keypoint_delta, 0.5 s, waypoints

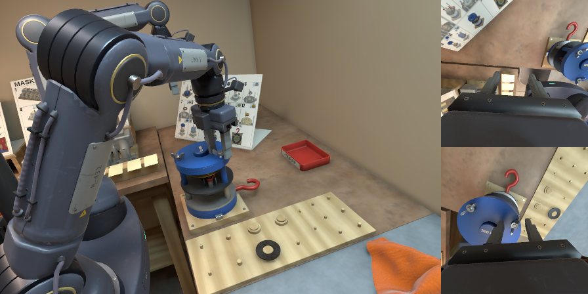R -53 321 614, 0 100 0, 70 0 -71, 46. L -189 212 892, 0 100 0, 28 0 -96, 62. Base. Camera 525, -7 45 89, 99 16 0

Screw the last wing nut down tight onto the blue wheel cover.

R541500497485501487515501511 L499500500501501500501501500 B500500500
